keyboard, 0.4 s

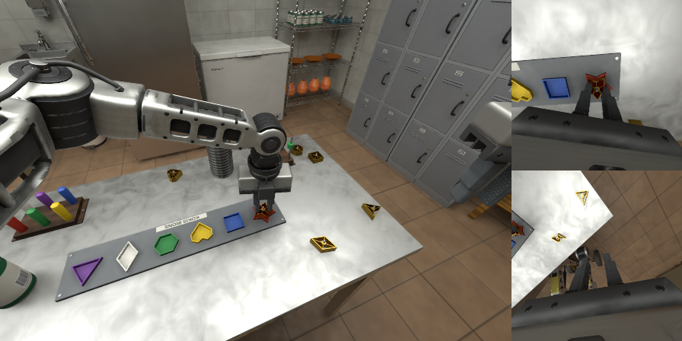R 304 217 185, 0 100 0, 99 0 -13, 26. L 19 411 314, 0 100 0, 100 0 6, 20. Base. Head 3 43. Camera 451, 0 68 73, 100 0 0

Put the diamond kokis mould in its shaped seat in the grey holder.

R> d36 r8 w60 L> d19 r39 s12 q1 z9
